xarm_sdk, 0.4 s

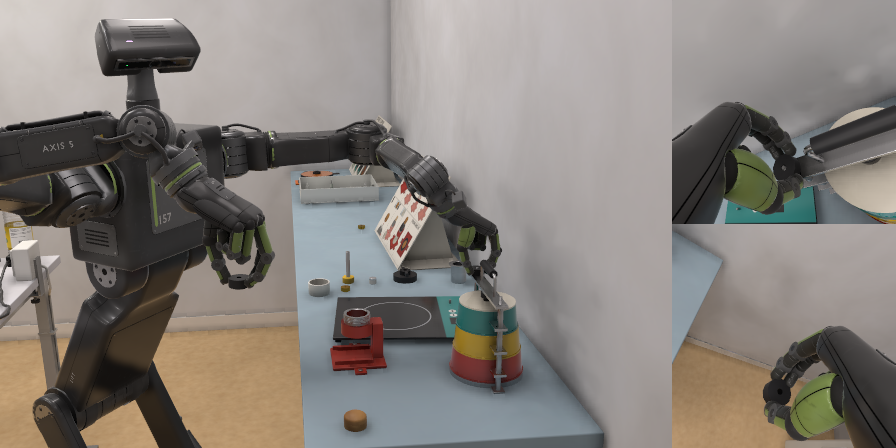R 488 -301 350, 1 0 -100, 94 35 1, 21, tips 16 27 124, 24 63 126, 6 64 125, -11 43 56, -22 42 51. L 595 319 191, -1 1 -100, -67 -74 0, 21, tips 17 -30 124, 23 -64 125, 6 -68 125, -10 -40 64, -21 -39 58. Base. Camera 1086 -1016 664, -51 82 -26, 85 52 -3
right.set_servo_cartesian([488.3, -301.0, 349.9, 179.4, 0.5, 110.6])
right.set_gripper_position(187)
right.move_thumb(15.9, 27.5, 124.0)
right.move_index(24.0, 63.3, 125.8)
right.move_middle(6.1, 63.9, 125.3)
right.move_ring(-10.5, 42.6, 55.9)
right.move_little(-22.0, 41.5, 50.9)
left.set_servo_cartesian([595.2, 318.8, 191.5, -179.7, 0.7, -42.0])
left.set_gripper_position(188)
left.move_thumb(17.1, -30.2, 123.8)
left.move_index(23.4, -64.5, 124.9)
left.move_middle(6.4, -68.5, 125.3)
left.move_ring(-9.6, -39.9, 64.2)
left.move_little(-21.2, -39.3, 58.1)
base.move(0.0, 0.0, 0.0)

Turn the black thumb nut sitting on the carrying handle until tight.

right.set_servo_cartesian([488.5, -300.1, 350.2, 179.4, 0.5, 110.6])
right.set_gripper_position(52)
right.move_thumb(18.5, 51.5, 116.0)
right.move_index(21.7, 50.2, 121.6)
right.move_middle(5.7, 52.8, 121.1)
right.move_ring(-9.9, 42.1, 56.3)
right.move_little(-21.6, 41.5, 50.9)
left.set_servo_cartesian([591.5, 319.6, 191.0, -180.3, 0.9, -89.7])
left.set_gripper_position(55)
left.move_thumb(17.1, -32.8, 123.0)
left.move_index(23.3, -63.4, 124.5)
left.move_middle(6.4, -67.2, 124.6)
left.move_ring(-9.6, -39.8, 63.2)
left.move_little(-20.8, -39.8, 57.5)
base.move(0.0, 0.1, 0.0)
